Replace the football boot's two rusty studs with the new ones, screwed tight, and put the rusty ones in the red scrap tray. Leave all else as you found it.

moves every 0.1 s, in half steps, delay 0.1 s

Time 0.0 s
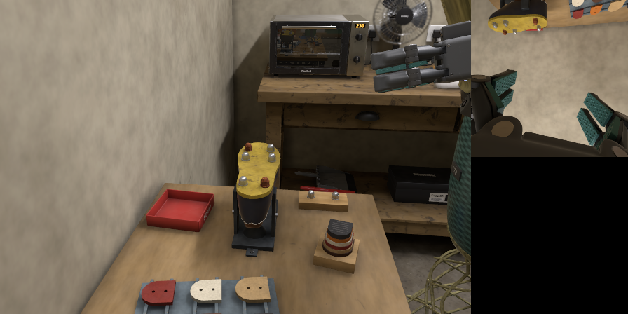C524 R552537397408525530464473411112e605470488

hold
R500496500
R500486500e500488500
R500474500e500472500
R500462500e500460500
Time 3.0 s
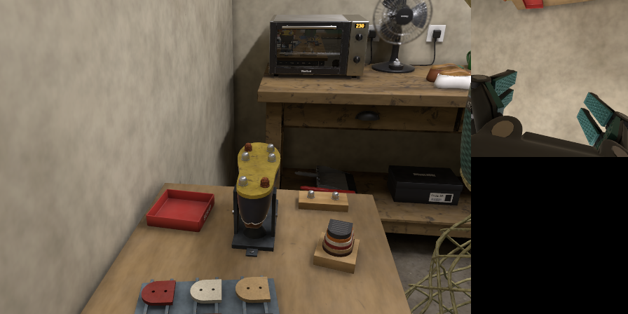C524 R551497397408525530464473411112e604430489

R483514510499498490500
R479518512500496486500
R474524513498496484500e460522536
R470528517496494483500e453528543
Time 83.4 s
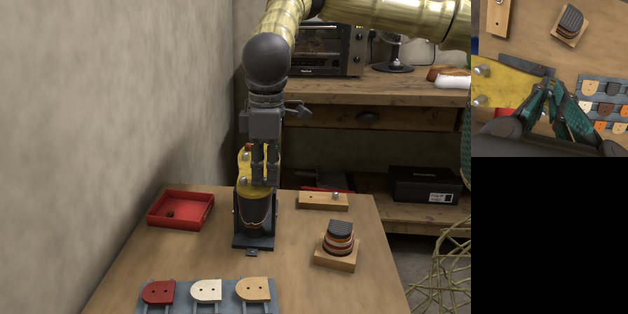C524 R513593425500600500476500403011e547516539

R500500500500528500500
R500500500502518500500
hold
R500500500500504500500
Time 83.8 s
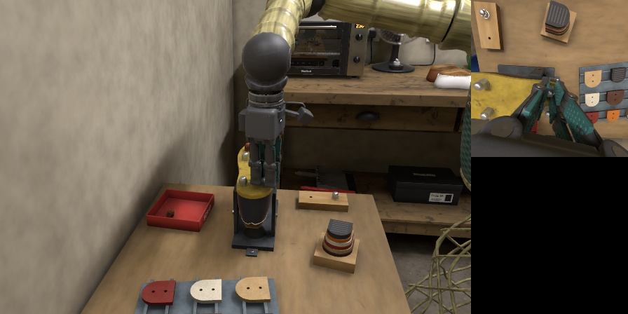C524 R513593425500600500461500408011e547515539

hold
R500500500500502500519
R500498500
R500496500
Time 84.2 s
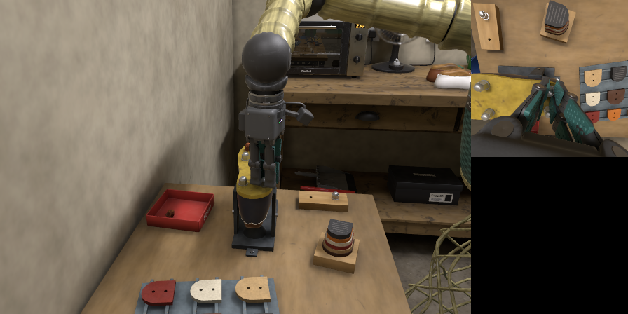C524 R513593425500600500460500408023e547515539

R500480500
R500460502500504502500
R498444518495516505500e515472528
R496442538493532511500e524470555
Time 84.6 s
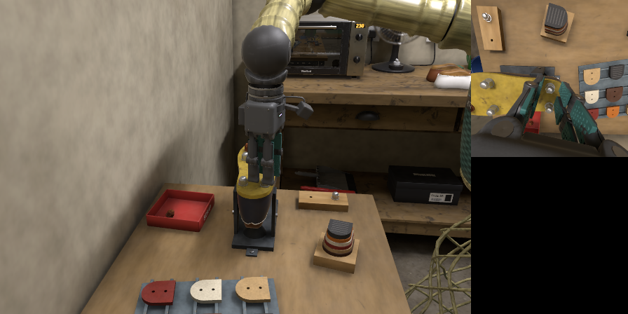C524 R513587425499600500457499410030e549511541

R489458559488546515500
R488482567486556516500
R486496573488562515500
R487498575491564509500
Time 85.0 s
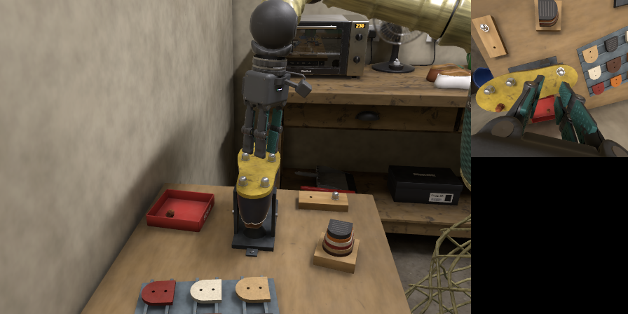C524 R510580440485599493425484436030e556505557

R487500579492566501500e531496562
R487500579495564493500e526502553
R487500577498562486500
R490500569500560482500
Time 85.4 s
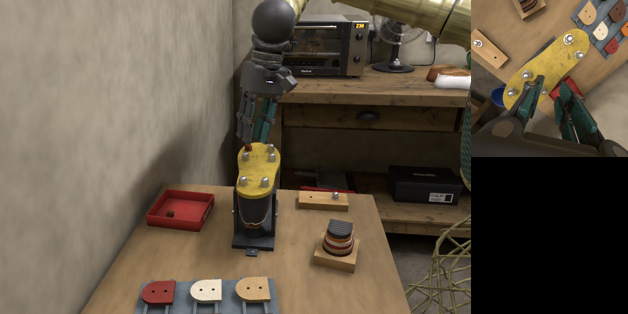C524 R508580455485599496405484472030e562505569

R491502561502552480500
R494508552502542482500
R494518538502532486500
R497528522503520490500
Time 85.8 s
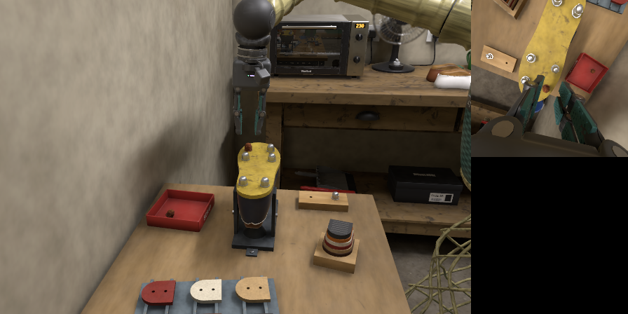C524 R506582469498600499401498511030e565505573

R499522510502510496500
hold
hold
hold
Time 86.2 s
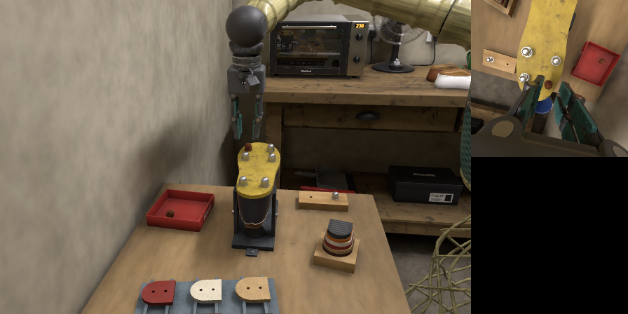C524 R505585470500600500401500516030e564506573

hold
R500518498e498516504
R502534500
R504540500
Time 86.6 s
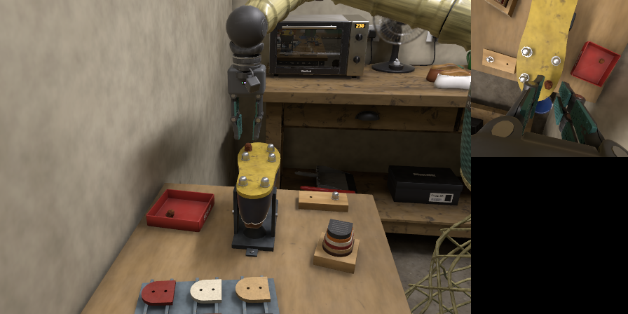C524 R506588470500600500401500515030e564509573

R502532500
R502518498
hold
hold
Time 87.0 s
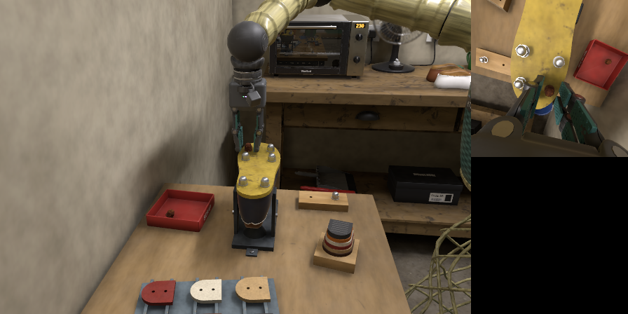C524 R506593470500600500401500515030e563511573

hold
hold
R500500500500500500470
hold
hold
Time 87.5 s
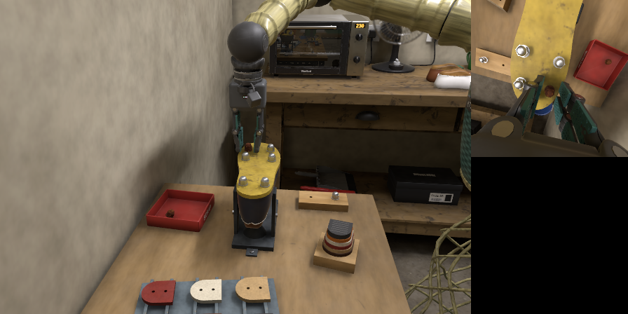C524 R506593470500600500401500515012e563511573

hold
hold
hold
R500500500500486500500
R500500500500460500500
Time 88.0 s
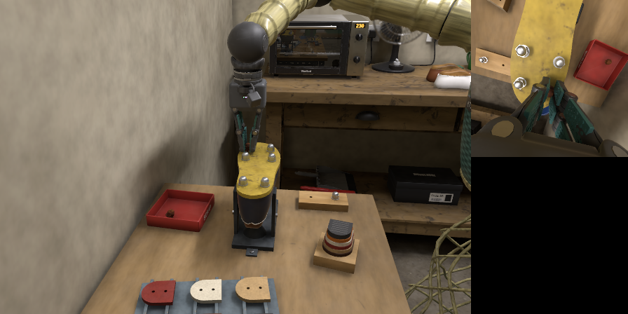C524 R506593470500600500401500514011e563511573

R500500500500434500500
R500500500500414500500e498520504
R500500498500402500500
R500500498498398500500
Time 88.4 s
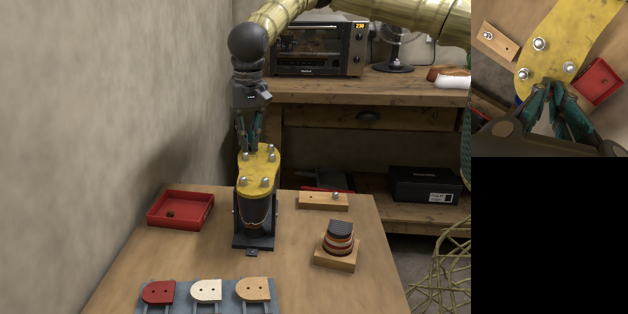C524 R506593470500600501407500463011e563514574

R500498498498398500500e499520506
R500498498500398500500
R500498500500398500500
R500498498498398500500e499518506
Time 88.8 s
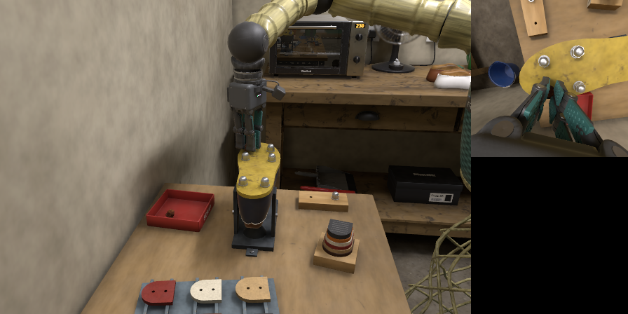C524 R506593470500600501459500409011e563517575

R500498498500396500500
R500498498500398500500
R500498498500398498500e500516504
R500498498500398498500
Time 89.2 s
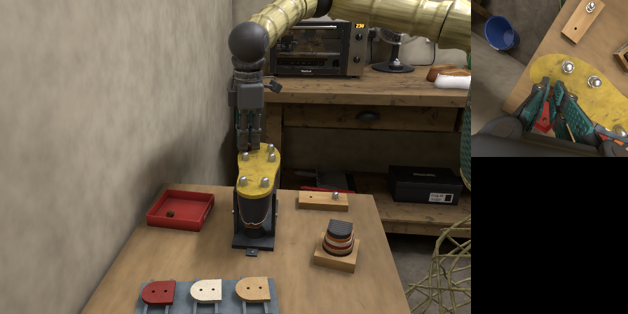C524 R506593470499600500534500406011e562520576

R500498498498400500500
R500498498498398500500e501514506
R500498498500398500500
R500498498500398500500
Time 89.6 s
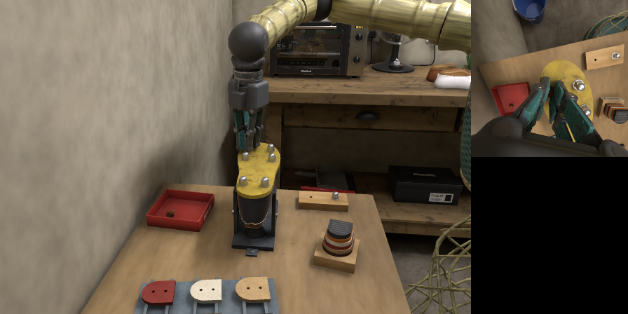C524 R506593470500600500593500463011e562523576

R500498498500398500500e498514500
R500498498500398500500
R500498498500398498500
R500498498500398500500e498512500
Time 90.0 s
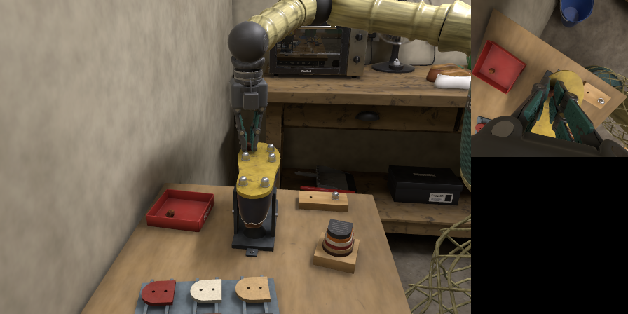C524 R506593470500600500593500537011e562525576

R500498498500396500500
R500498498500398498500
R500498498500398500500
R500498498500398500500e500512502
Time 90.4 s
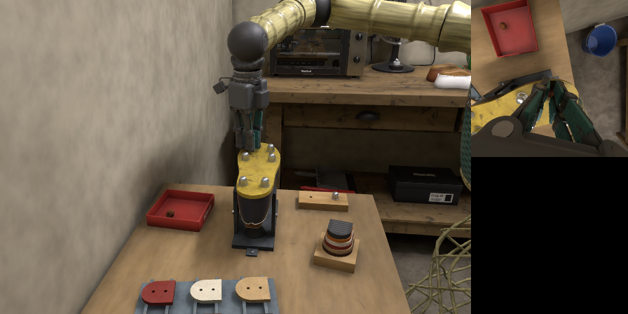C524 R506593470500600500541500591011e562526577

R500498498500398500500
R500498498500398500500
R500498498500402500500e500512502
R500498498500416500500
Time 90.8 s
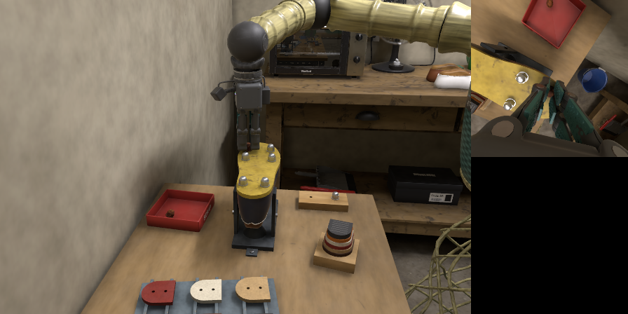C524 R506593470500600500468500595011e562529577

R500498498500436500500
R500498498500464500500
hold
hold
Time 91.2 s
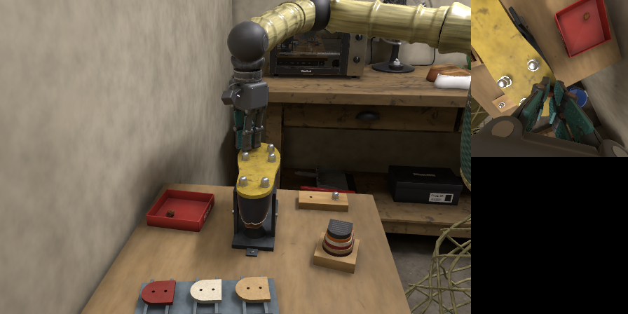C524 R506593470500600500441500581011e562529577

R500498498500502500513
R500498498500510500500
R500498498500518500500
R500500500500530500500
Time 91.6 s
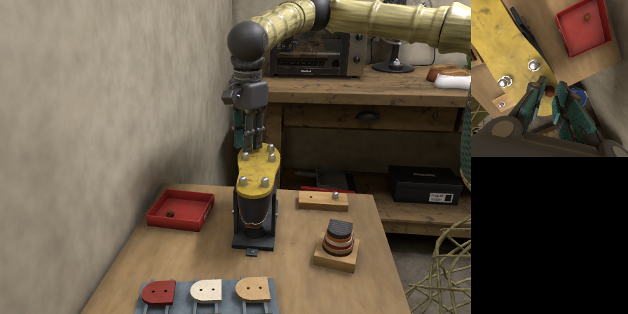C524 R506592470500600500445500583024e562529577

R500502500500544500500
R500502500500568500500e502498502
R500500500500592500500
R500498500500604500500e502496502
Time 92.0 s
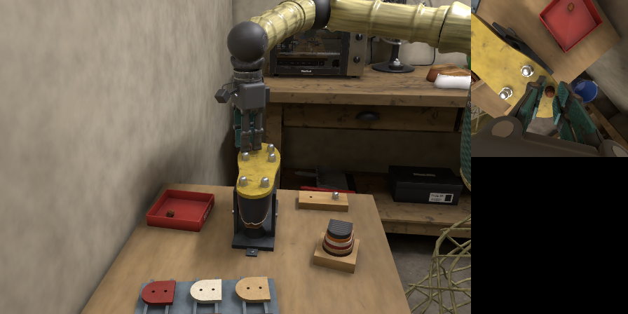C524 R506593470500600500492500600024e562528577

R502498500500606500500
R502500500500604500500
R500500500500602500500e500490498
R500498500500602500500
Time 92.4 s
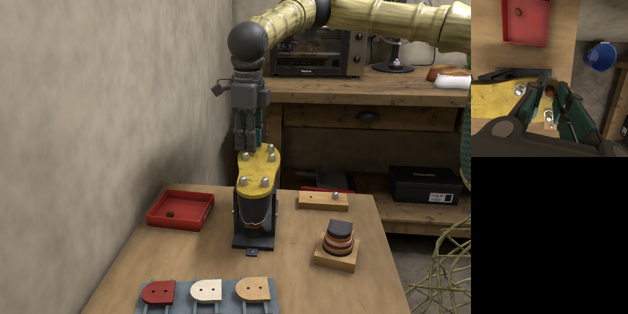C524 R506592470500600500557500582024e562526577

R500500500500600500500e500492498
R500500498500600500500
R500500498500600500500e500498500
R500498500500600500500
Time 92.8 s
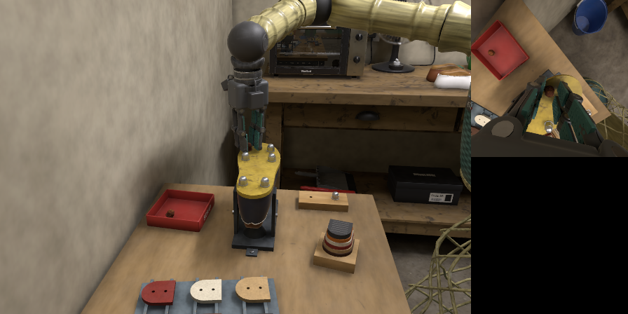C524 R506592470500600500599500512024e562524576

R500500500500602500500
R500500500500602500500
R500498498500602500500e500490498
R500498498500604500500
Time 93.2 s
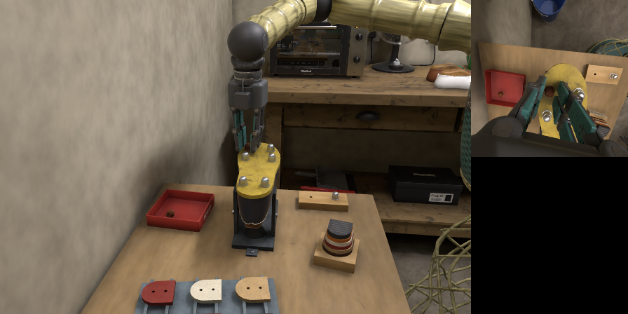C524 R506592470500600500585500448024e562522576

R502500500500604500500
R502500500500604500500e500488496
R500500500500604500500
R498500500500604500500e500492498
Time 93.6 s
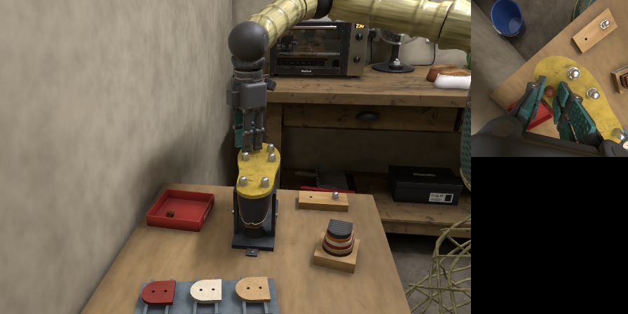C524 R506593470500600500525500403024e563519576

R500498500500606500500
R502500498500606500500
R500500500502606500500e500486496
R500498500502606500500
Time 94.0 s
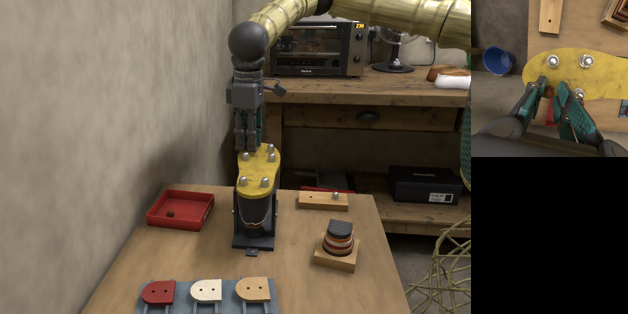C524 R506593470499600500440500420024e563516575

R500500500500606500500
R500498500500596500500
R500498498500580500500e500488496
R500500498500558500500
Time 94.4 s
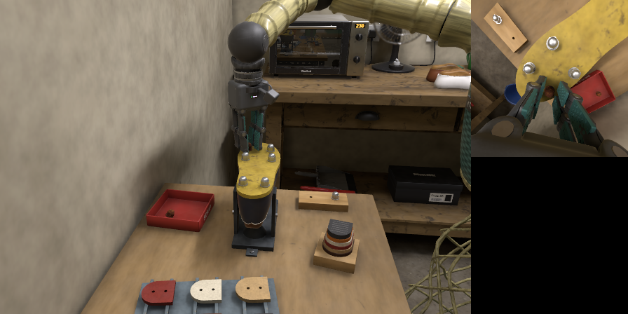C524 R506592470500600500403500478024e563512574

R500502500500528500500
hold
hold
hold
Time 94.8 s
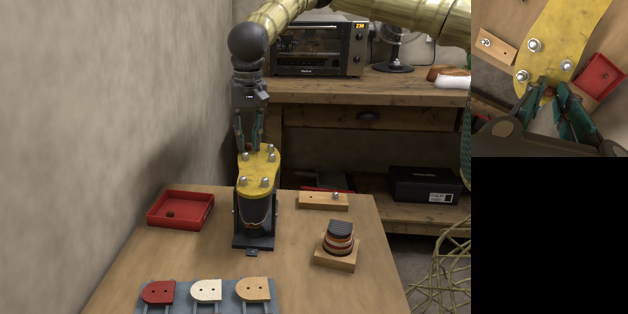C524 R506592470500600500401500490024e563512574

R500500500500498500476
hold
hold
R500498498
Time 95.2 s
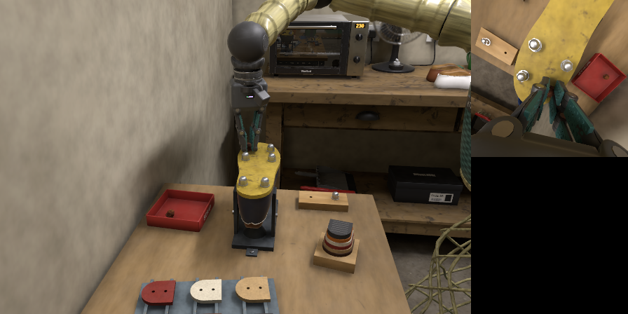C524 R506593470500600500401500489011e563512574

hold
hold
R500498498500488500500
R500498498500464500500
R500498500500436500500e499516506
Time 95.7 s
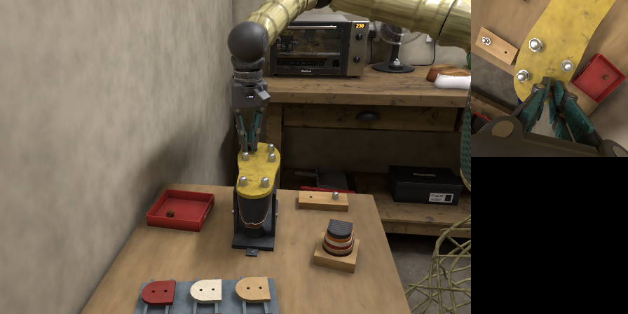C524 R506593470500600501402500482011e563512574

R500498500500414500500
R500496500500400500500
R500496498500396500500e500514504
R500496498500394500500
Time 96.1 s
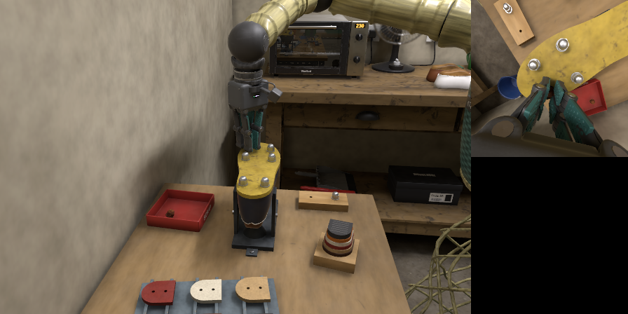C524 R506593470499600500433500426011e563516575

R500494498500394498500
R500494498500394500500e499520506
R500494498498394500500
R500494500498396500500
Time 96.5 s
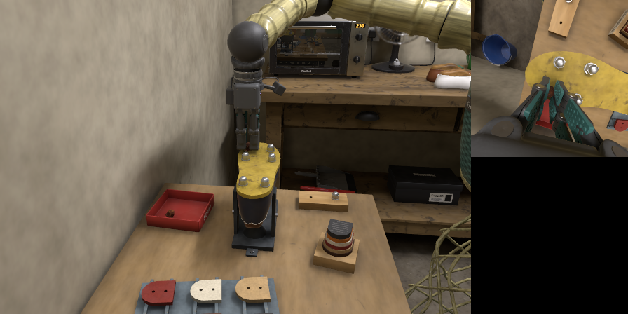C524 R506593470499600500505500400011e563520576

R500494498500394500500
R500494498500394500500e498512500
R500494498500394500500
R500494500498398500500
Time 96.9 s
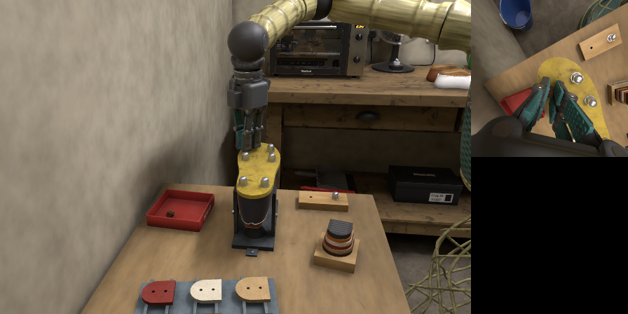C524 R506592470500600500574500433011e562522576

R500494498500398500500e498512500
R500494498500396500500
R500494498500394500500
R500494498500394500500e500510502
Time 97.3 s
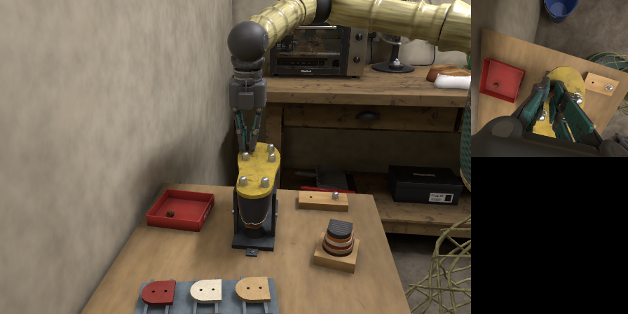C524 R506592470500600500600500503011e562524576

R500494498500396500500
R500494500498396500500
R500494500500398500500e500510502
R500494498500398500500
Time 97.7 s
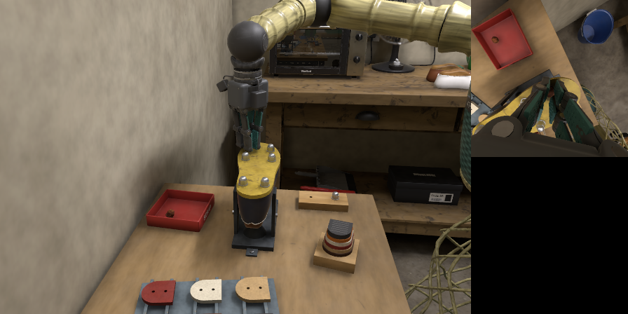C524 R506592470500600499569500573011e562527577

R500494498500396500500
R500494498500394500500e498506498
R500494500500394500500
R500494500500398500500
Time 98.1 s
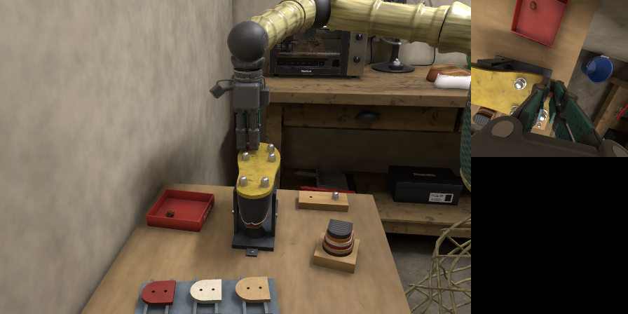C524 R506592470500600500489500599011e562529577

R500494500500412500500e498504498
R500494500500432500500
R500494500500462500500
R500494500500486500500
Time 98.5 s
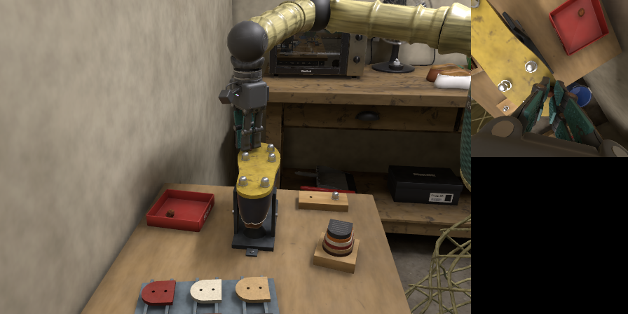C524 R506592470500600500442500581011e562530577

hold
hold
R500496500500508500513
R500498500500518500500
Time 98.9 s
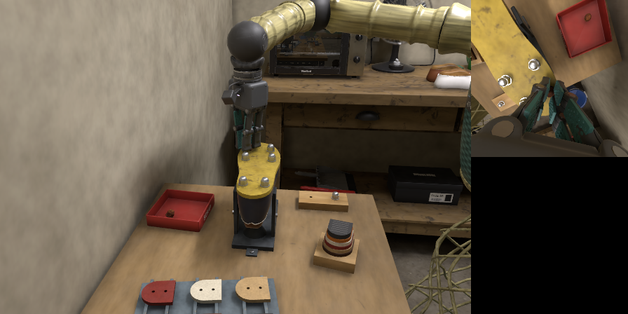C524 R506592470500600500441500581011e562529577

R500498500500530500500
R502502498500544500500e498504498
R500502498500570500500
R500502500500592500500
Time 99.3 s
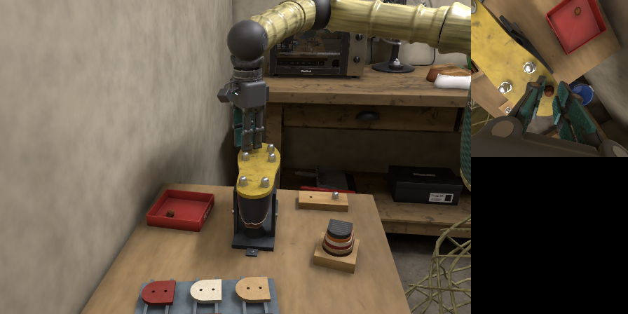C524 R506592470500600500466500594024e562529577

R500500500500602500500e498494496
R502498498500606500500
R502500498500604500500
R500498500500602500500e498494496
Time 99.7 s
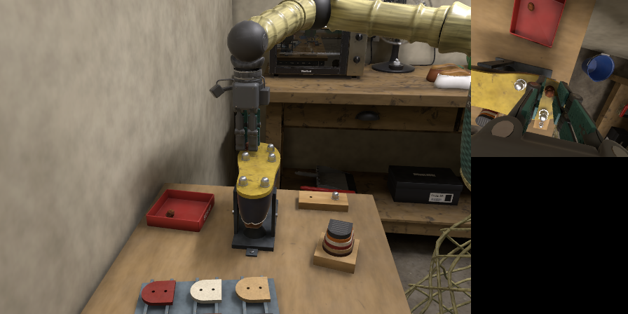C524 R506592470500600500540500592024e562527577

R500498500500602498500
R500500500500602500500
R500500500500600500500e500492498
R502500498500600500500
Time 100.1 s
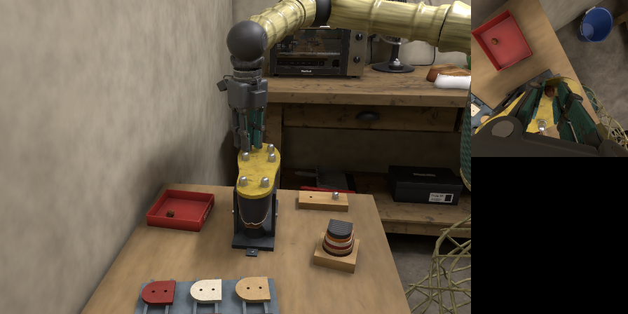C524 R506592470500600500595500530024e562525577

R500500500500602500500
R500498500500602500500e500490498
R500498500500602500500
R500500500500600500500e500492498
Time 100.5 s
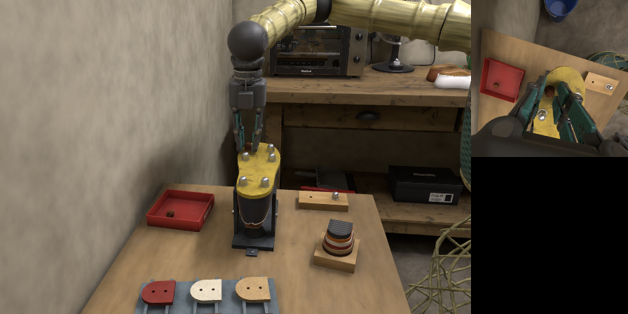C524 R506592470500600499594500465024e562523577

R500500498500602500500
R500500498500604500500e500490498
R500498498502606500500
R502500500502606500500
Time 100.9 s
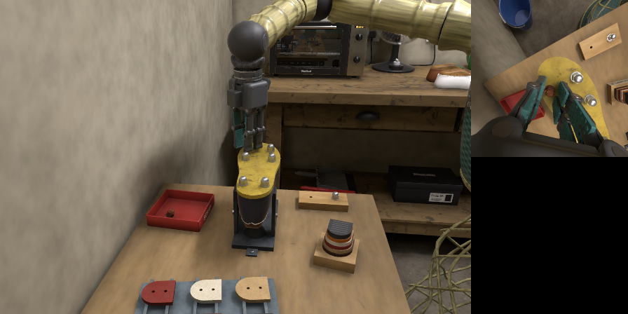C524 R506592470500600500534500406024e562520576

R500500500500604500500e502490500
R500498500500606500500
R500500500500606500500
R500500498500606500500e500486496
